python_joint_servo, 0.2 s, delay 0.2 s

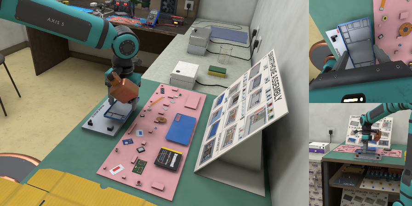R joints -39 -5 117 0 68 127, 466 323 51, 0 0 -100, 100 2 0, 74. Camera 749 -311 523, -21 81 -55, 95 31 9
arm.servo_j([-0.675, -0.096, 2.043, -0.004, 1.190, 2.225])
arm.gripper.move(0.074)

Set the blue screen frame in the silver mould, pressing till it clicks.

arm.servo_j([-0.669, -0.163, 2.120, -0.004, 1.179, 2.219])
arm.gripper.move(0.068)
